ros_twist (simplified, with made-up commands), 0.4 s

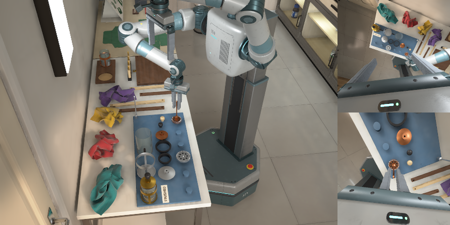R 390 -20 132, 0 0 -100, 51 -86 0, 18. L 584 143 647, 0 0 -100, 0 -100 0, 128. Base. Camera 1216 1159 1377, -41 -62 -67, -83 56 -1

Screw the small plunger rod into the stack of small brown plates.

right_twist: {linear: {x: 0.001, y: 0.001, z: 0.001}, angular: {x: 0.00, y: 0.00, z: 1.51}}
right_gripper: {position: 0.018}
left_twist: {linear: {x: 0.000, y: 0.000, z: 0.000}, angular: {x: 0.00, y: 0.00, z: 0.00}}
left_gripper: {position: 0.128}
cmd_vel: {linear: {x: 0.000, y: 0.000}, angular: {z: 0.000}}
